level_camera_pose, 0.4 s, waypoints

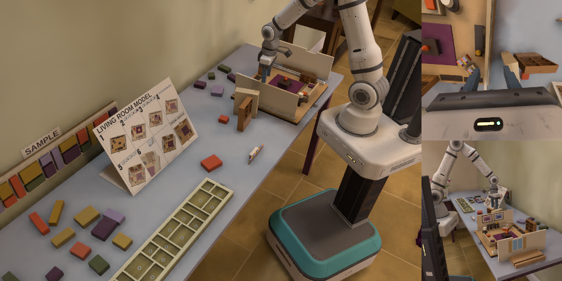R 265 922 1432, 0 100 0, -43 0 -90, 51. Base. Camera 1102, 1 68 73, 100 -1 0
R566730608500600500457500410051 B500500500

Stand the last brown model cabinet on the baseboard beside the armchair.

R559725599500600500506500400051
